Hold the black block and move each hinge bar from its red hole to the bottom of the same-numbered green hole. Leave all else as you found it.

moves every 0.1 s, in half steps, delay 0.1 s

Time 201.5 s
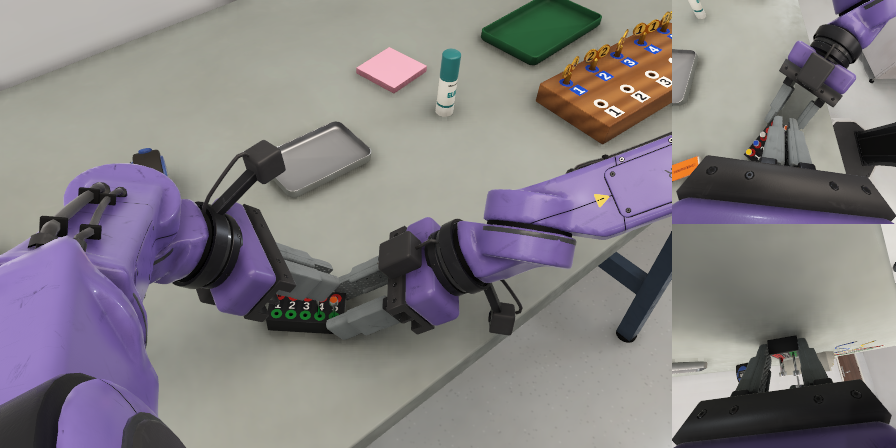C548 R497638346423564507491500400039e614566340 L494623344565571528539500408007e479543259

L500514500
L501514498
L500514500
L500514500
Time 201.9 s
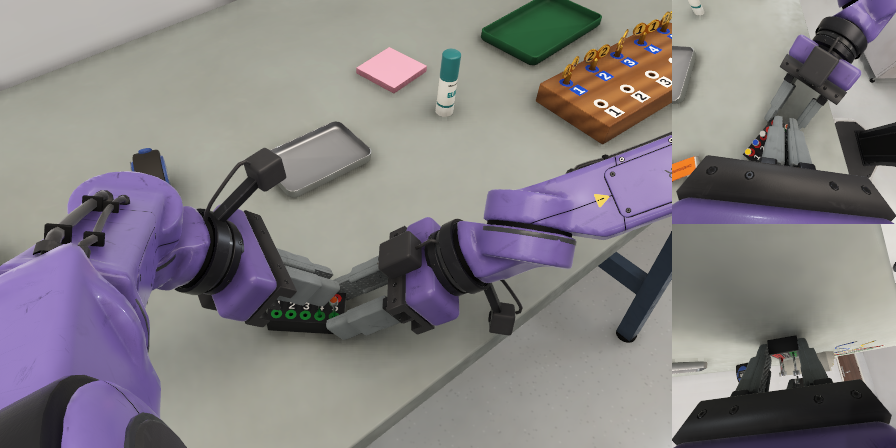C548 R497638346423564507491500400039e614566340 L494626344565571528539500408007e479544260

L500514500
L500510500
L500506500
hold
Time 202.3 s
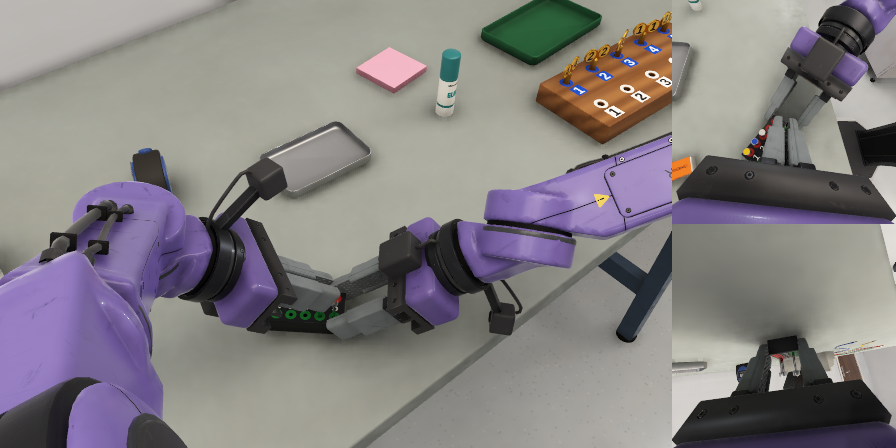C548 R497638346423564507491500400039e614566340 L494628344565571528539500408007e478545260

hold
L500502500499500502510
hold
hold
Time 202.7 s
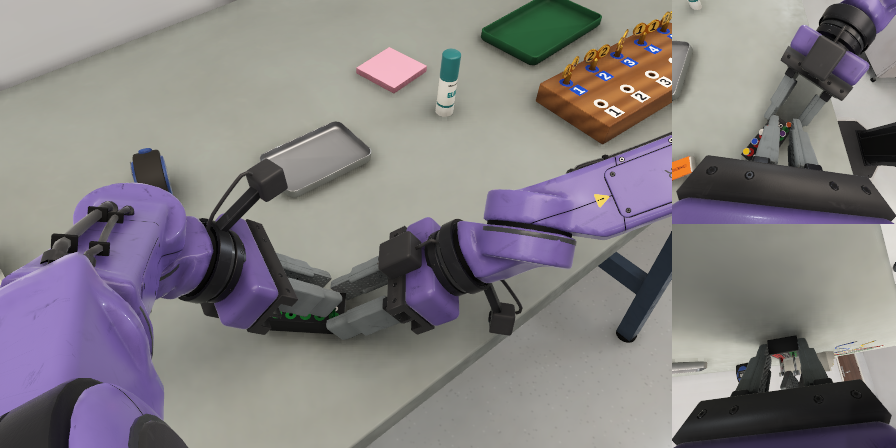C548 R497638346423564507491500400039e614566340 L494629344565571528539500408017e478546260

hold
L500496500
L500484500
L498474506
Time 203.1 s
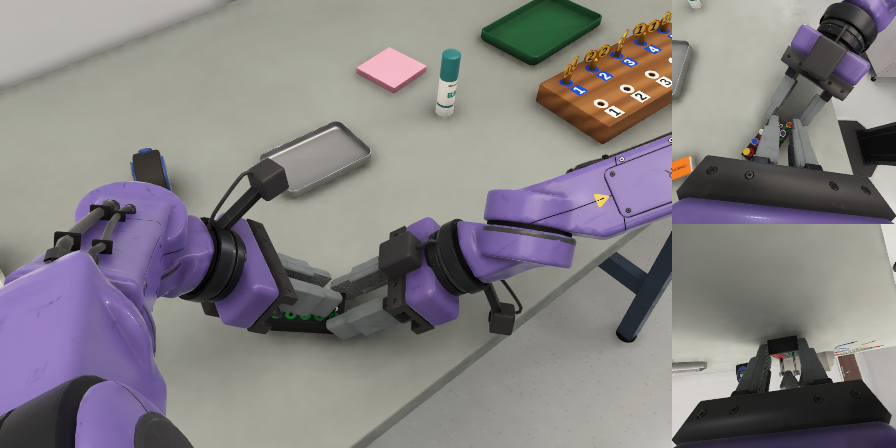C548 R497638346423564507491500400039e614566340 L494628344565571528539500408017e479545260

L486478524
L479490540
L482510536
L490520520
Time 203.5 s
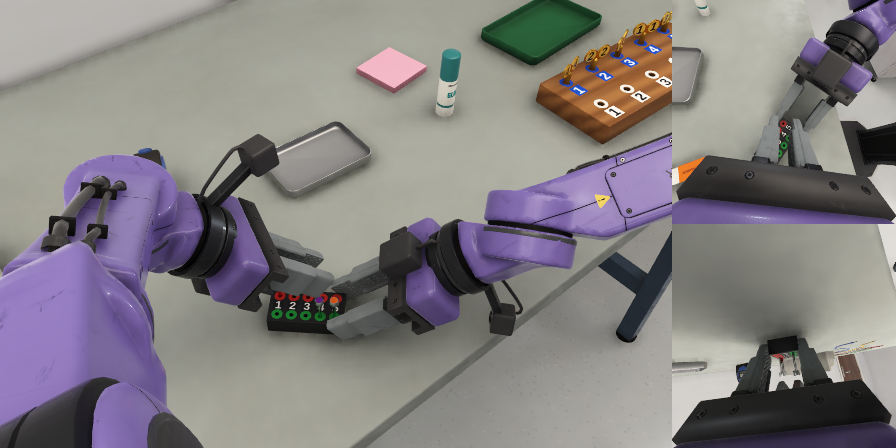C548 R497638346423564507491500400039e614566340 L492625350565571527539500408017e479550262

L496520505
hold
L500504500
hold
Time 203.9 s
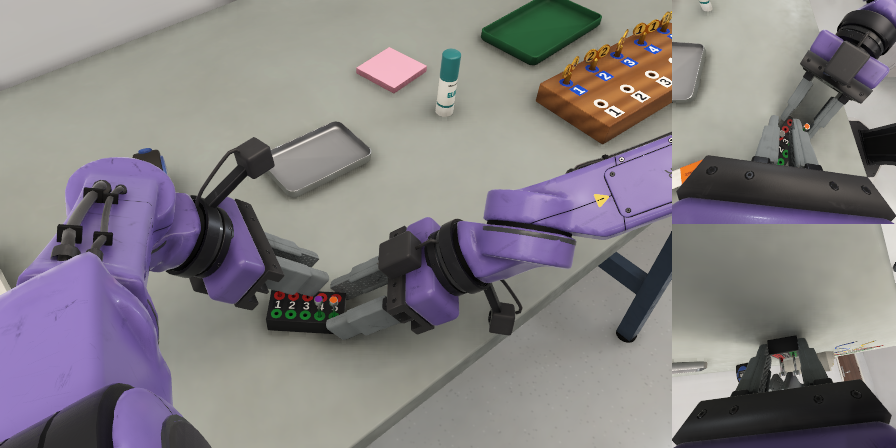C548 R497638346423564507491500400039e614566340 L491628350565571527539500408017e478552263

hold
L500500500500500500490
hold
hold
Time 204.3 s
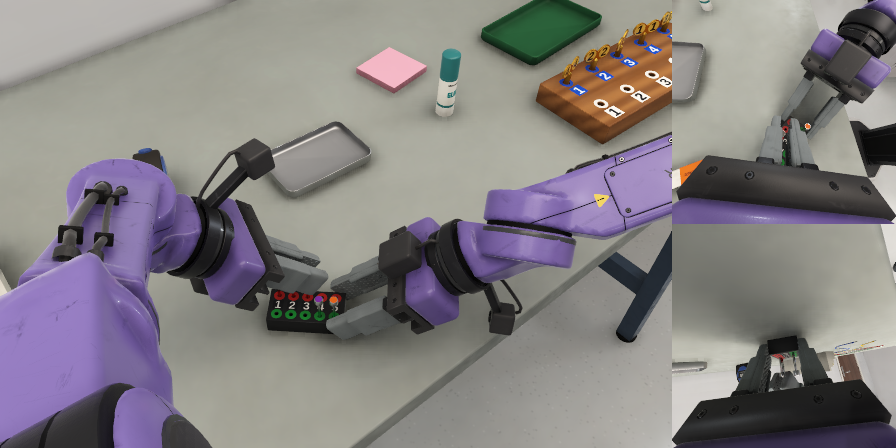C548 R497638346423564507491500400039e614566340 L491628350565571528539500408008e478552263

L500498500500500500497
hold
hold
L500500500
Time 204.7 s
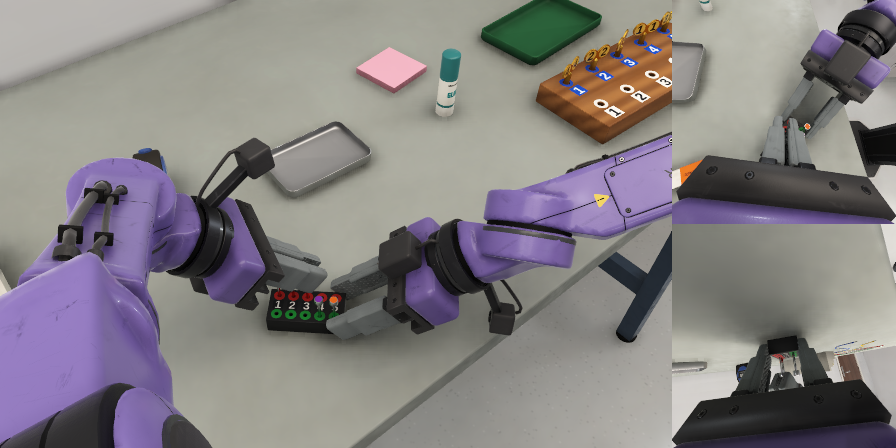C548 R497638346423564507491500400039e614566340 L491628350565571527539500408007e478552263

hold
hold
L500484500
L500470500
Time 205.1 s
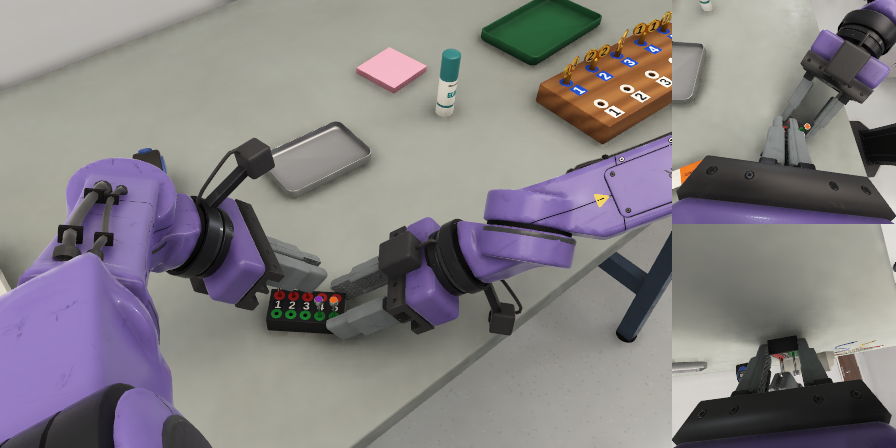C548 R497638346423564507491500400039e614566340 L491628350565571527539500408007e478552263

L500462500
L500470497
L497484478e501468486
L497494459e496458479
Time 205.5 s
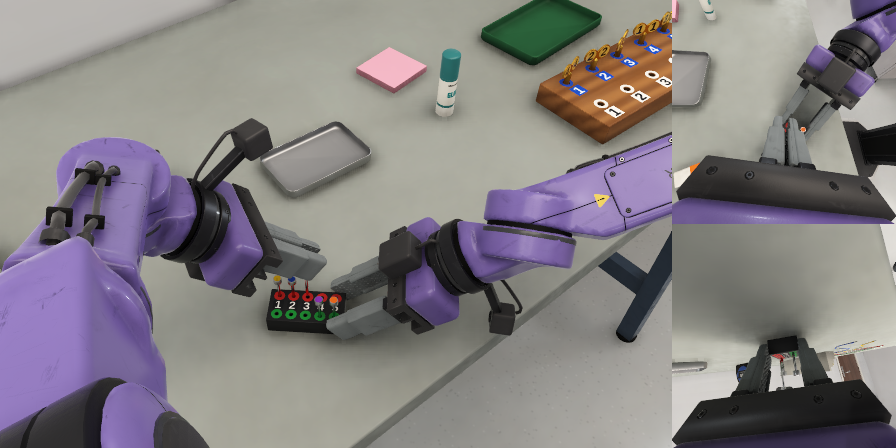C548 R497638346423564507491500400039e614566340 L491622350565571528539500408007e479549262

L497504462e498466480
L499508479
L499508494
hold
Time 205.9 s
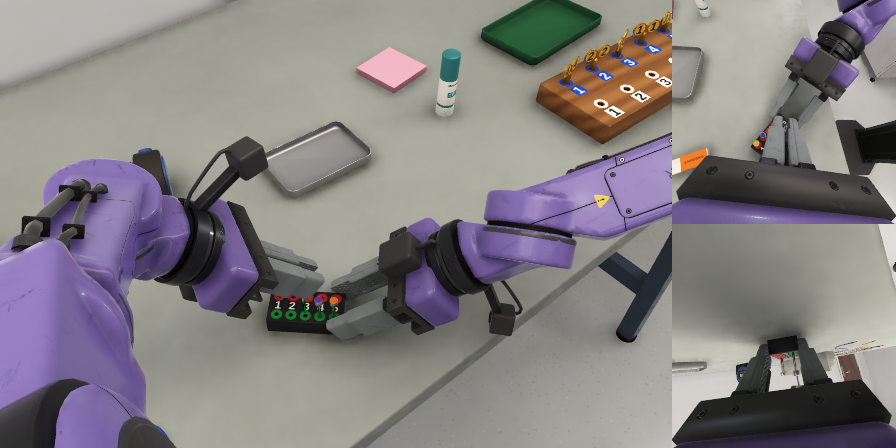C548 R497638346423564507491500400039e614566340 L491623344565571528540500408007e478544259

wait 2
L500500500
L500504500
L500508500
L500512500
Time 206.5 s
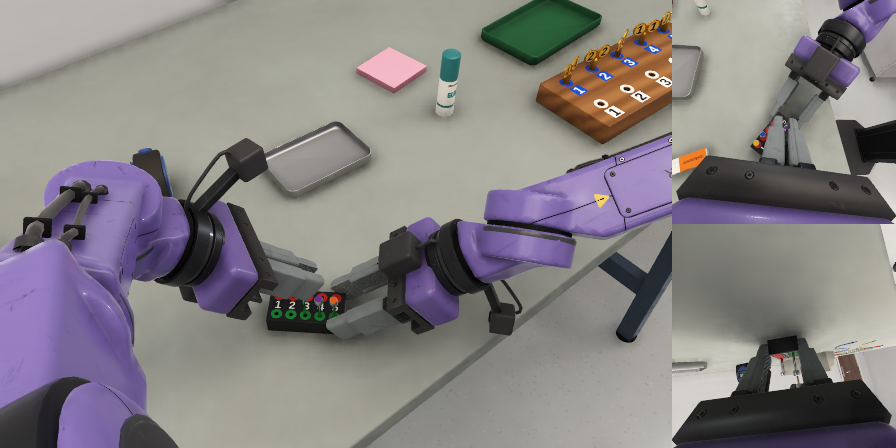C548 R497638346423564507491500400039e614566340 L491623345565571528539500408007e478544260

L500514500
L500514500
L500514500
L500512500
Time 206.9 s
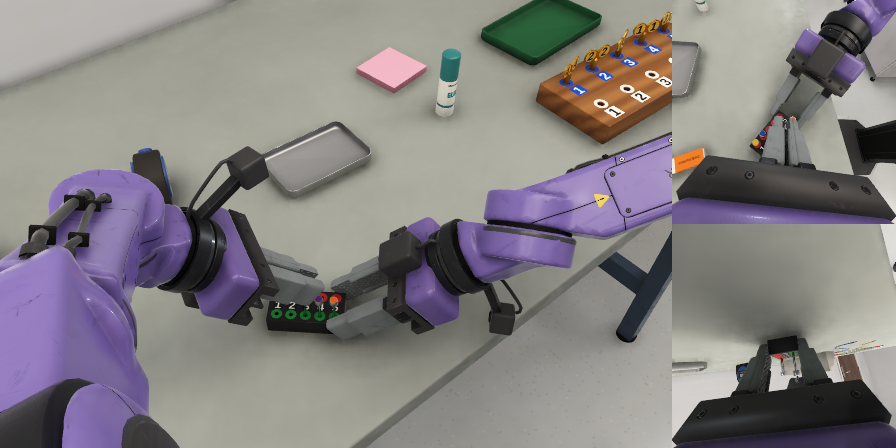C548 R497638346423564507491500400039e614566340 L491626345565571528539500408007e478545260

L501514498
L501510498
hold
hold
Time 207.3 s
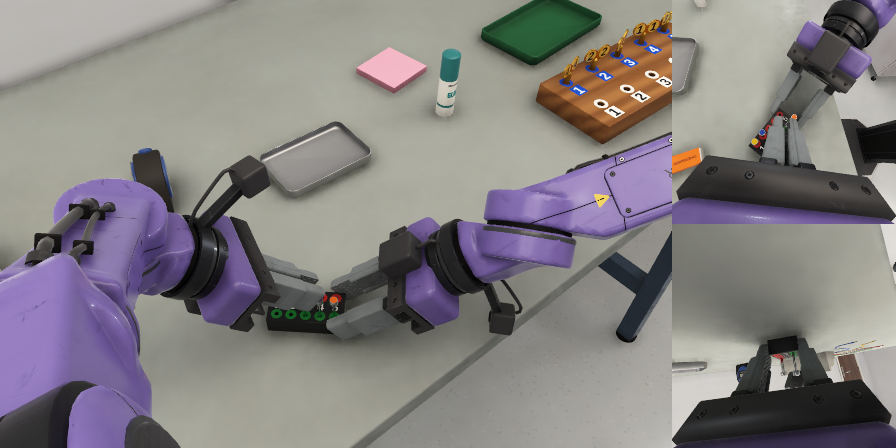C548 R497638346423564507492500400039e614566340 L491628344565571528539500408007e478547261

L500500500501500498510
hold
hold
hold
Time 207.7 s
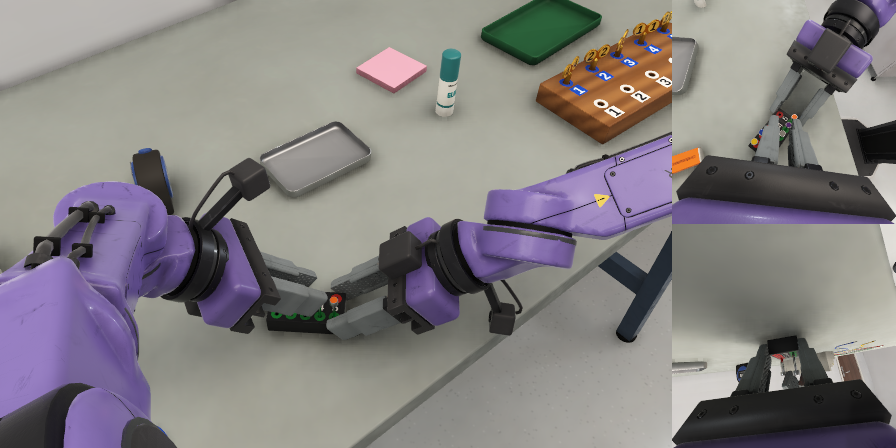C548 R497638346423564507491500400039e614566340 L491628344565571528539500408017e477547260

hold
L500490500
L499478502
L489476517
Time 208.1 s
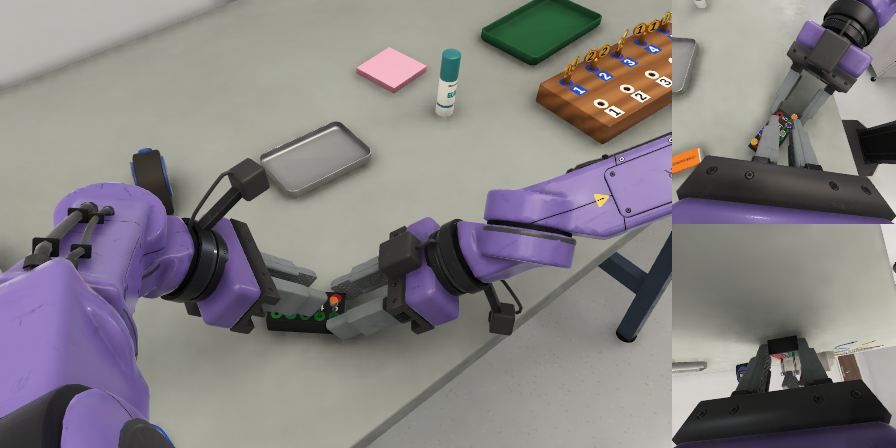C548 R497638346423564507491500400039e614566340 L491628344565570528539500408017e477547260

L479486537
L479504540
L486518527
L497520510
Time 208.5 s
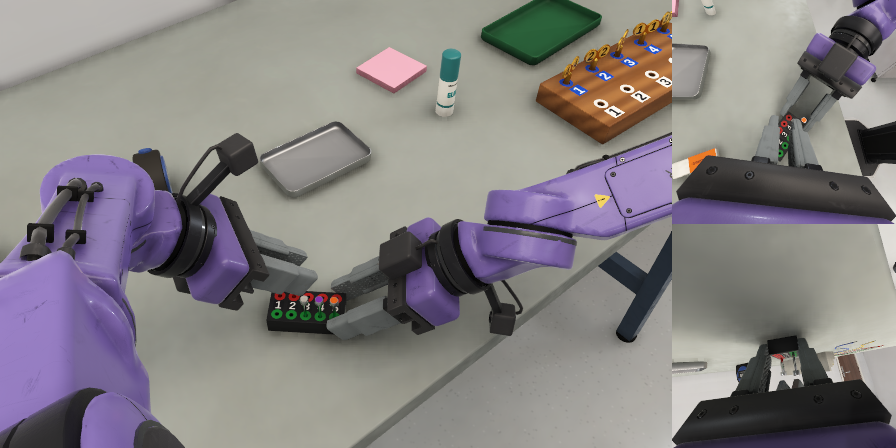C548 R497638346423564507491500400039e614566340 L488625349565571528539500408017e477551262

L502514501
L500506500
hold
hold
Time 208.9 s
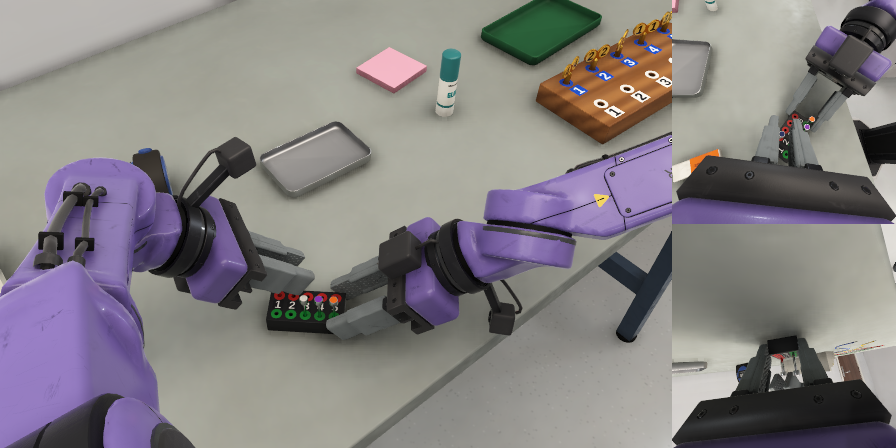C548 R497638346423564507491500400039e614566340 L488628351565570528539500408017e477554263

L500500500500500500490
hold
L500500500500500500497
hold
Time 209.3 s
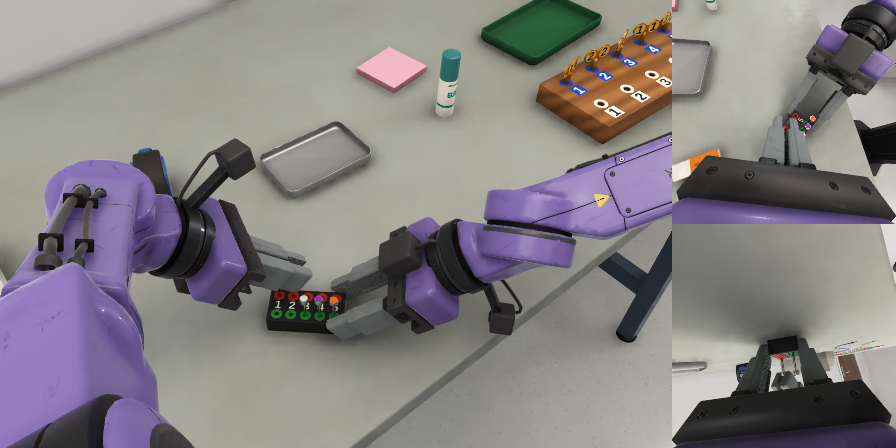C548 R497638346423564507491500400039e614566340 L487628351565570528539500408008e477554263

hold
hold
L500484500
L500470500
L500462500
